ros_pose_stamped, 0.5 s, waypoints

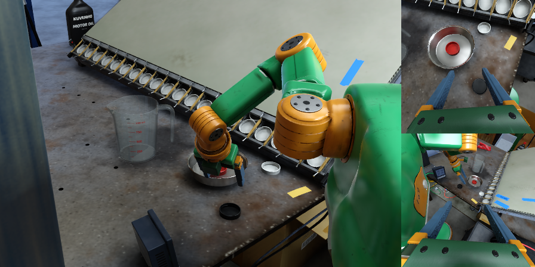R 245 -86 326, 28 75 -60, 96 -27 12, 80. L 349 288 70, 53 -14 -83, -29 -96 -2, 68. Camera -499 283 640, 88 6 -48, 8 -100 2
right_pose: {position: {x: 0.2454, y: -0.0857, z: 0.3262}, orientation: {x: -0.697, y: -0.560, z: -0.387, w: 0.227}}
right_gripper: {position: 0.0800}
left_pose: {position: {x: 0.3492, y: 0.2884, z: 0.0701}, orientation: {x: 0.947, y: -0.146, z: 0.285, w: 0.032}}
left_gripper: {position: 0.0678}

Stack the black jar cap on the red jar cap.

right_pose: {position: {x: 0.2454, y: -0.0856, z: 0.3263}, orientation: {x: -0.697, y: -0.560, z: -0.387, w: 0.226}}
left_pose: {position: {x: 0.2979, y: 0.2777, z: 0.0611}, orientation: {x: 0.949, y: -0.161, z: 0.270, w: 0.039}}
